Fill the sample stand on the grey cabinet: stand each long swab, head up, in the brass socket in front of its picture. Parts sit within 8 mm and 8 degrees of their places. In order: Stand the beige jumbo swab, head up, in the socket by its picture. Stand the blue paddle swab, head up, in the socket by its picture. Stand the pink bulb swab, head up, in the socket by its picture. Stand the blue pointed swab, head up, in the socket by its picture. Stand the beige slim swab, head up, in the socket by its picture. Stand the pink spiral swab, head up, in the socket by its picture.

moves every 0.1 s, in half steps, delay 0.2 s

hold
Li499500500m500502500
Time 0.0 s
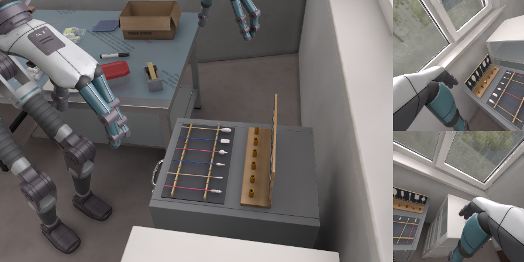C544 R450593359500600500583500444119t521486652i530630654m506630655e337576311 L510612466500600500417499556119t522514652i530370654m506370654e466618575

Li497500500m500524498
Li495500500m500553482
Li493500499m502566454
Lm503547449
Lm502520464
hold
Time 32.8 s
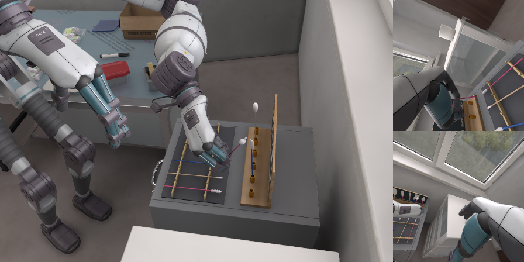C544 R450593359500600500583500444119t521486652i530630654m506630655e337576311 L509661388565575488499517599000t524453633i528434635m509445584e477625537

L539506471497496456500
L537504482497496458500
L531506491496496462500
L528506496497496468500
L518506498499498476500e489518494
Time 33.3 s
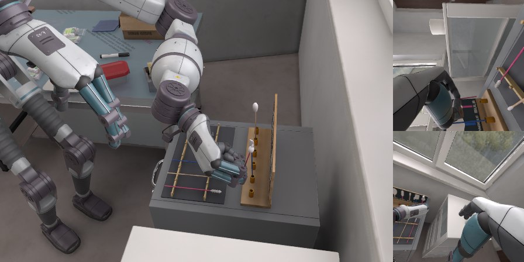C544 R450593359500600500583500444119t521486652i530630654m506630655e337576311 L519661380587548489502519598000t524453633i528434635m509445584e473635527

L514502499499498486500
L506502499
L502502500500500498500
L500502500
hold
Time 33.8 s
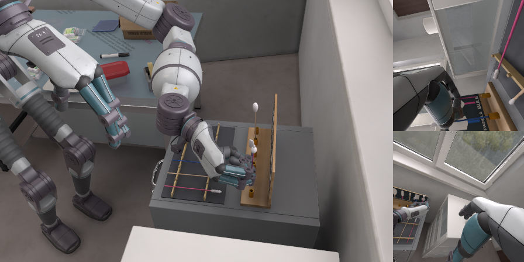C544 R450593359500600500583500444119t521486652i530630654m506630655e337576311 L523661380593535490503521598000t524453633i528434635m509445584e470639526

hold
L500502500
L502506500
L502508502
L502510502
L502510500
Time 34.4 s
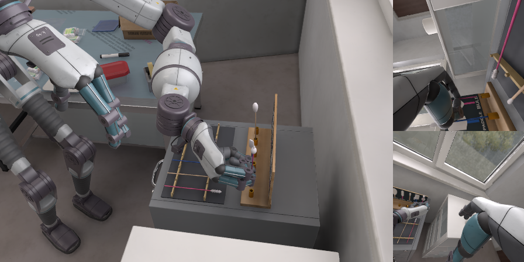C544 R450593359500600500583500444119t521486652i530630654m506630655e337576311 L523661380593534490503521598000t524453633i528434635m509445584e470640526

L502510498
L500510500498500500500
L500512500
L500512500
L500512500
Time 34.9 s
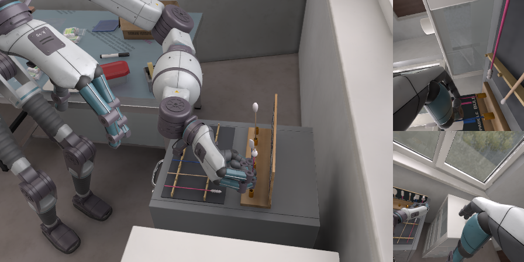C544 R450593359500600500583500444119t521486652i530630654m506630655e337576311 L524664380593534490503521598000t524453633i528434635m509445584e469641526

L500514500
L500514500
L500512500
L500512502
L500510500
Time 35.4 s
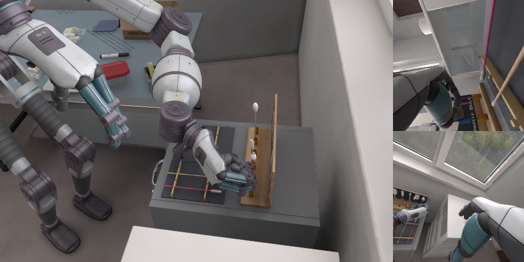C544 R450593359500600500583500444119t521486652i530630654m506630655e337576311 L524667380593534490503521598000t524453633i528434635m509445584e467643525

L500508500
L500506500
Lt501497499m500500499
L500500500
hold
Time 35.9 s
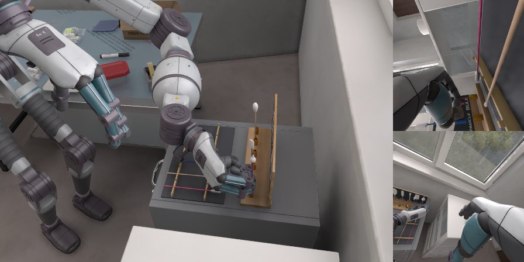C544 R450593359500600500583500444119t521486652i530630654m506630655e337576311 L524669380593535490503521598000t524453633i528434635m509445584e467644525

hold
L500502500t500499499i500501499
Lt499500500i500501500
Lt500501500i500499500
L498500500
Lt501501500i500499500
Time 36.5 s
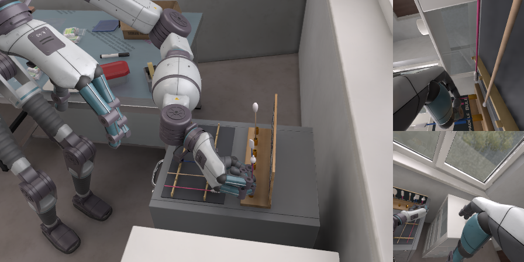C544 R450593359500600500583500444119t521486652i530630654m506630655e337576311 L524670380593534490503521598000t524453633i528434636m509445583e466644525

L496500501t500502500i500498500
L494500501t500504500i499496500
L490498502t500501500i500498500m500500501e504494501
L486494503501500506500t500504500i499495500m500501505
L480488504501502514500i499495500m500500507
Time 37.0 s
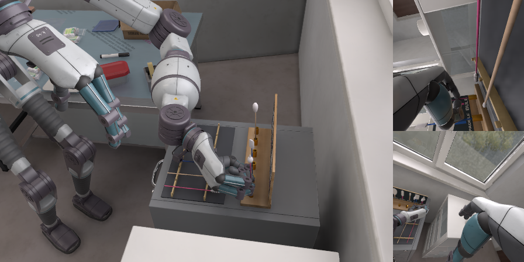C544 R450593359500600500583500444119t521486652i530630654m506630655e337576311 L523670380593535490503521598000t524457633i527430636m509445583e466644526

L474488503501502522500t500502500m500500507
L468488505502504530500m500500503
L463486508504504536500t500499500m500500503
L460486515504504540500
L457490519503504542500
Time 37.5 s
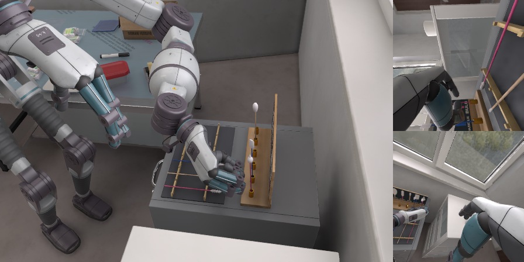C544 R450593359500600500583500444119t521486652i530630654m506630655e337576311 L516668381586550488502520598003t524459633i526425636m509446591e469640527

L458490525503504542500
L459492529503504544500e523458530
L458496531503504544500e521458532
L458500535503504542500
L457504538503504542500
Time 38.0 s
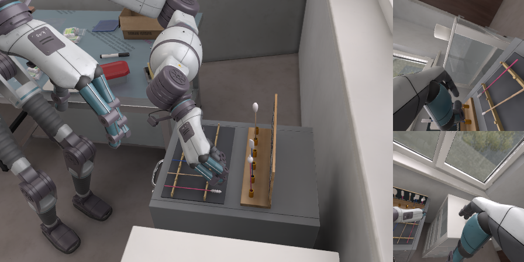C544 R450593359500600500583500444119t521486652i530630654m506630655e337576311 L505667387563577488498517598002t524458633i526425636m509446592e474631533

L461504539503506542500
L466506540503506544500
L468510540503504544500
L471514539505504544500
L477518538505504542500
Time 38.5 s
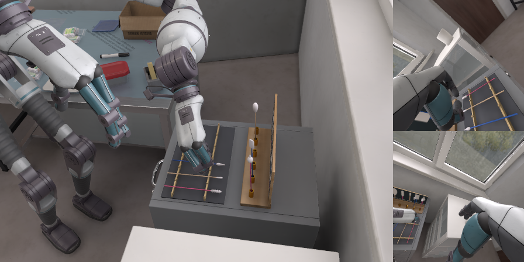C544 R450593359500600500583500444119t521486652i530630654m506630655e337576311 L493669397532594488497514599002t524458633i526425636m509446592e477623542

L483520534503504542500
L488522531503504542500
L494524530503504542500
L501524524503504542500
L504524520503504542500e499502496
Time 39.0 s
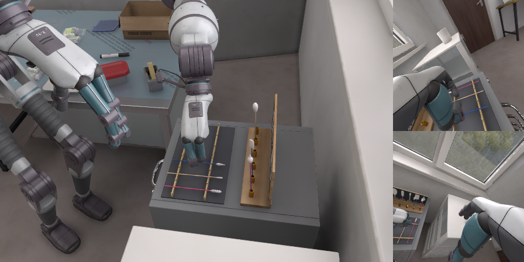C544 R450593359500600500583500444119t521486652i530630654m506630655e337576311 L486673405496600491496509599002t524458633i526425636m509446592e477619549

L505522513504504536500
L504518509502504528500
L501514506502502518500
L503510503
L500506502501500504500
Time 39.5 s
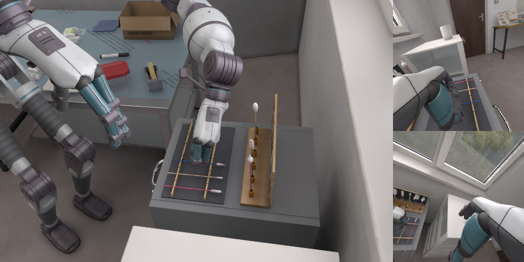C544 R450593359500600500583500444119t521486652i530630654m506630655e337576311 L486678410467594493497506600002t524458633i526425636m509446592e476621548

L500502500
L500500500500500500500
hold
hold
L496510499
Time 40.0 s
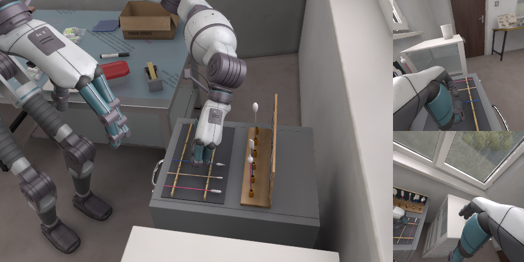C544 R450593359500600500583500444119t521486652i530630654m506630655e337576311 L486679410464593494497505600002t524458633i526425636m509446592e476622548

L491520498
L487526499
L489524498t500499500i500503499
L491520498t500495500i501506499
L496514499
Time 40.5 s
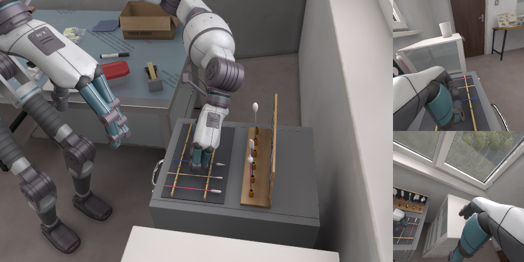C544 R450593359500600500583500444119t521486652i530630654m506630655e337576311 L484683410464593494497505600002t524458633i526425636m509446592e475623548

Lt500496500i500505500
Lt500497500i500504500
Lt500497500i500504500
Lt501500500i500501500
Lt500499499i500501499m500500499
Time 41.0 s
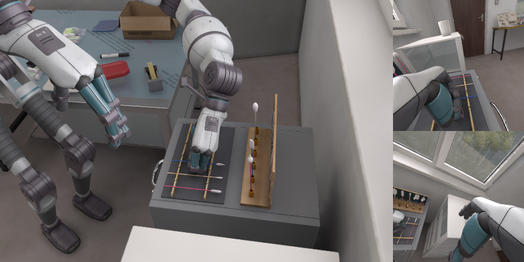C544 R450593359500600500583500444119t521486652i530630654m506630655e337576311 L483685409464593494497505600000t524453633i527432635m509446592e475625547

Li500502498m500500496
L500494500t500497499i500503499
L500486500500500498500m500500496
L500474500498500492500m500500496
L498468500499500486500t501497499m500500496
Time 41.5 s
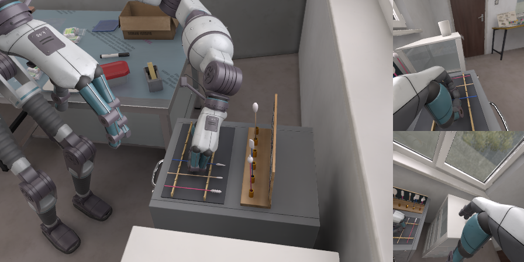C544 R450593359500600500583500444119t521486652i530630654m506630655e337576311 L483685409464593494497505600000t524452633i528433635m509446589e475625547

L498462500497500476500m500500497
L498460500496500470500i501503499m500500498
L498464500495500468500e507472523
L498470500496498470500
L500484500
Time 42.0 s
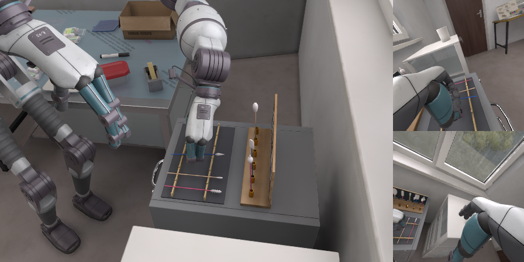C544 R450593359500600500583500444119t521486652i530630654m506630655e337576311 L484676409482598491498508600000t524452633i528434636m509445584e476620551

L500494500499500494500
L502500500
hold
hold
L503496503499500494500
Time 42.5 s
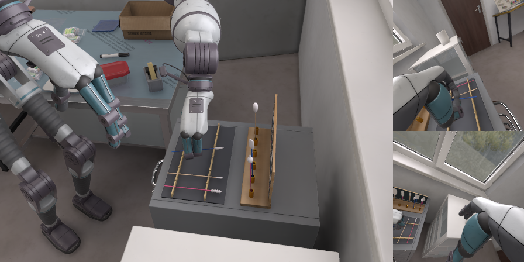C544 R450593359500600500583500444119t521486652i530630654m506630655e337576311 L484673409492599490499510599000t524452633i528434636m509446584e477617554

L510492510498500488500
L518486519498500480500
L526482525496498472500
L533478532494498464500
L540474536494498462500
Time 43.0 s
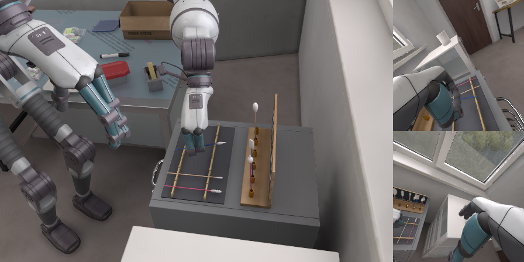C544 R450593359500600500583500444119t521486652i530630654m506630655e337576311 L487671412502599488500512599000t524452633i528434636m509446584e476616556

L548472541496500460500
L554474544496500460500
L559478547496498460500
L559480547494498460500
L561486546493498459500e478486550
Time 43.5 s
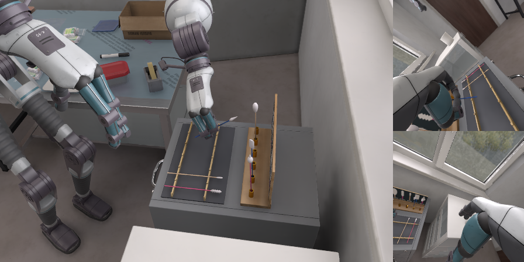C544 R450593359500600500583500444119t521486652i530630654m506630655e337576311 L500665421534593484503516599000t524452633i528434636m509446584e473612568

L561490544493500459500e477492544
L559496539496500460500e475504538
L560500534496498460500e472516531
L557502529493498459500
L552504524493498459500
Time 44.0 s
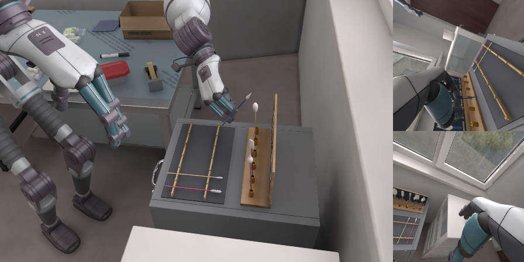C544 R450593359500600500583500444119t521486652i530630654m506630655e337576311 L517661432563575480509519598000t524452633i528434636m509446584e467610579

L544504515494498460500
L540504506496498460500
L534504497494498462500
L528506496495498466500
L518504498497498476500
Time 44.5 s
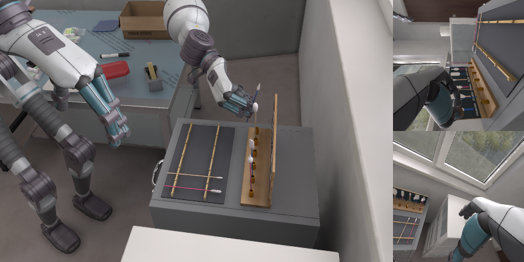C544 R450593359500600500583500444119t521486652i530630654m506630655e337576311 L529660435585548477515520597000t524452633i528434636m509446584e460619583

L512502499499498486500
hold
hold
hold
L500502498498500498500
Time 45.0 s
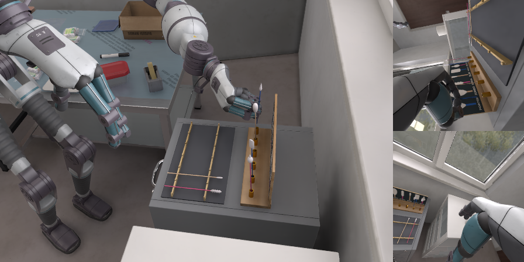C544 R450593359500600500583500444119t521486652i530630654m506630655e337576311 L534661435591535477517520597000t524452633i528434636m509446584e454630581

L500506498496500499500
L500512500496500499500
L502510502496500499500
L502512500
L500514500
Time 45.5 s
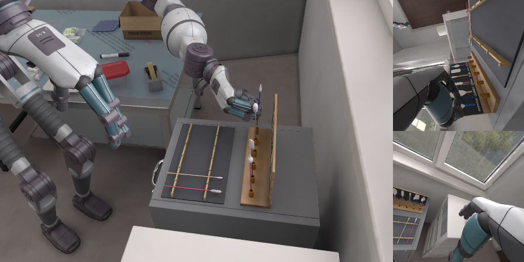C544 R450593359500600500583500444119t521486652i530630654m506630655e337576311 L534662435591534476517522596000t524452633i528434636m509446584e452633580

L500512500
L500512500
L500512500
L500512500
L500512500
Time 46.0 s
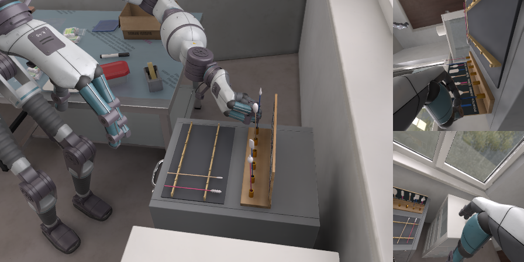C544 R450593359500600500583500444119t521486652i530630654m506630655e337576311 L534665435591534476517523596000t524452633i528434636m509446584e450636579

L500512500
L500514500
L500512500
L500510500
L500508500
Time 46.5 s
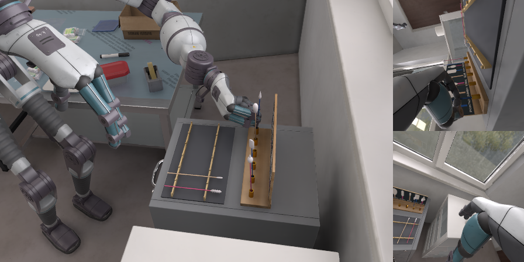C544 R450593359500600500583500444119t521486652i530630654m506630655e337576311 L534668435591534476517523596000t524452633i528434636m509446584e448639579

L500506500
hold
hold
hold
L500500500t501499499i500501499
L500502500t501500500i500501500
